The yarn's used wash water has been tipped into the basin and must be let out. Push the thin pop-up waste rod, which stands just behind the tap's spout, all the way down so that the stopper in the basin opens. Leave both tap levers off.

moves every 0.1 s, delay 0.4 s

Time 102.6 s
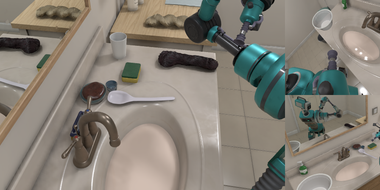C544 R556579370458557430425521563040e553607440

hold
R494503500501499501500
R484507501503498502500
R471511502504497502500
R460516503506496503500
R455519504507496504500
R454520505507495504500
R454521505507495504500
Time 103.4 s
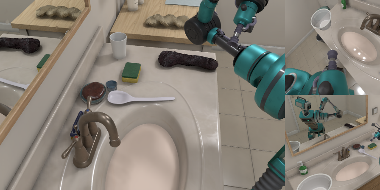C544 R551581370458559431423518561040e553609440

R454522505507495503500
R454523506506494503500
R454523506506494503500
R455523506506494502500
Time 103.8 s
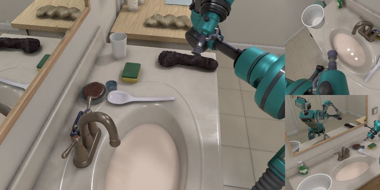C544 R532589372460564434418508557040e555617442

R456524506506494502500
R456524506506494502500
R456525505506493502500
R456526505505493501500
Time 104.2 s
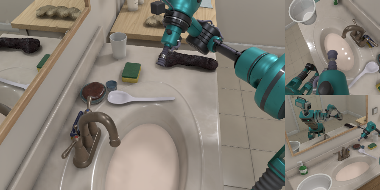C544 R512599375464569437413500549040e556620442

R457526505505493501500
R458528504505492501500
R458529502505492500500
R459530501504492500500
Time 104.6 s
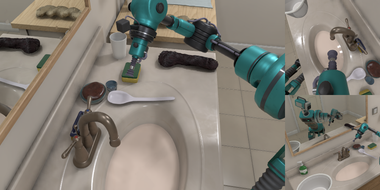C544 R492611378470574439408495539040e553617441

R460531500504492500500
R462532498504492499500e472494466
R464534494503492499500e472500460
R470534491502493499500e474505458
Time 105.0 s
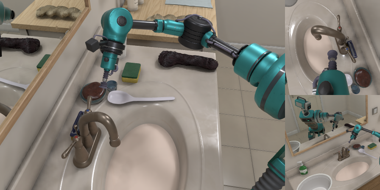C544 R474623381478578442404493527040e546610435

R478527489502494500500e479510462
R486521490502495500500e485512469
R491515492501497500500e490512477
R496508494
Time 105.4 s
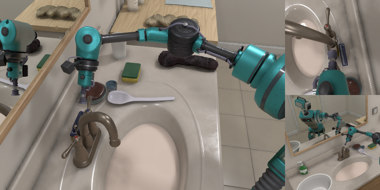C544 R458638380487582444401494514040e534607420

hold
R500500499500500500500
hold
hold
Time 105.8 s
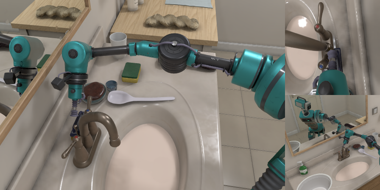C544 R452647376491583444400495507040e527612407

R500501499
R500504497
R500506494
R501507492
R501508492
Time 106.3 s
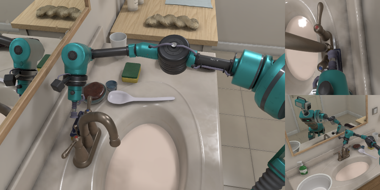C544 R452647376491583445400495507040e526612406

R500509493
R500509493
R500509495
R500510497
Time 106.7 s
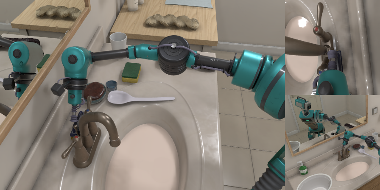C544 R452649373492583445400495507040e526613406

R500512498500499500500
R500511499
R500510500
R500508500
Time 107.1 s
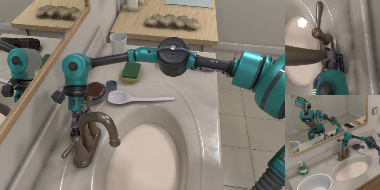C544 R452653371491583445400495508040e526614405

R499505500e500498499
R499503500
hold
hold
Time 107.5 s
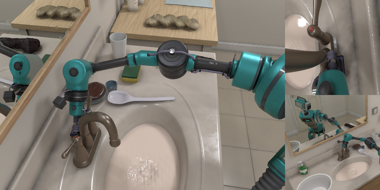C544 R452658370492583444400495507040e526617405

R500500500
R501496503
R501490506
R502483511
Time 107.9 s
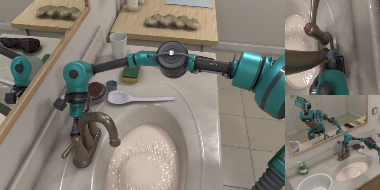C544 R452659370492583444400495507040e526616404

R503477515
R506471517500500501500
R508465519500501502500
R512459520499501503500
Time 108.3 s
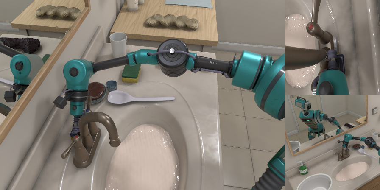C544 R452657372492583445400495507040e526615406

R517456519499501505500
R525457515499502508500
R531461510499503511500
R533469504498504513500
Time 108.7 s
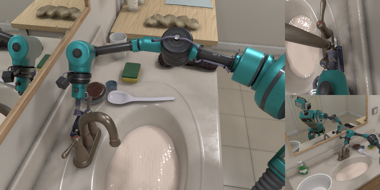C544 R455644379490583445401493508040e530608413

R532478499497504513500
R525486497498503511500
R517493497499502507500
R508497498499501503500
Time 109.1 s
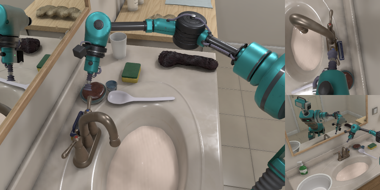C544 R466626386478580444403480511040e542605430

R502499500
hold
hold
hold
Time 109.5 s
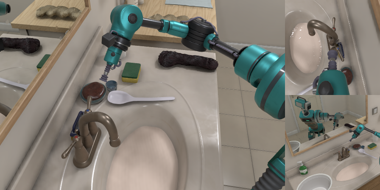C544 R477619385462573444408465517040e550616439

hold
hold
hold
hold
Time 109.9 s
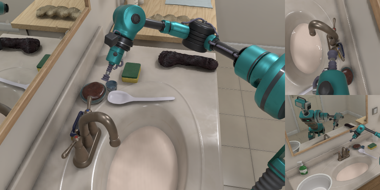C544 R477619385461573443408464517040e551617439

hold
hold
hold
hold
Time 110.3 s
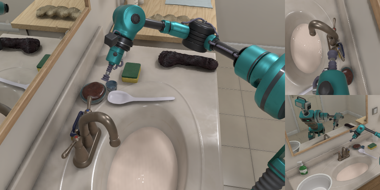C544 R477619385461573443408464517040e551616439

hold
hold
hold
hold
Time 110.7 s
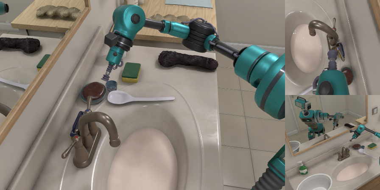C544 R477619385461573443408464517040e551616439

hold
hold
hold
